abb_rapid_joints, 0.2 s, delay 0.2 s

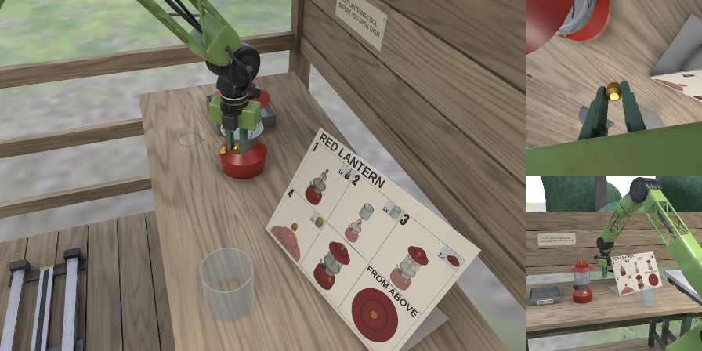R joints 2 41 100 0 39 -30, 874 -24 176, 0 0 -100, 47 -88 0, 22. Torso joints 632. Camera 368 -642 800, 52 54 -66, 72 -69 0
MoveAbsJ [1.7,40.9,99.8,0.4,39.3,-29.8], vmax, fine, tool0;
g_MoveTo 21.8;
Set_torso [632.0];

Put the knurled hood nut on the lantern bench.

MoveAbsJ [3.0,44.9,104.1,0.1,31.3,-13.7], vmax, fine, tool0;
g_MoveTo 0.0;
